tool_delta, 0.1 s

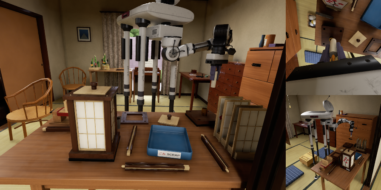R 376 119 784, 0 100 0, -89 0 -46, 21. Base. Camera 386, 1 27 96, 100 -3 0

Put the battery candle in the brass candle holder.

R469487546501499516479
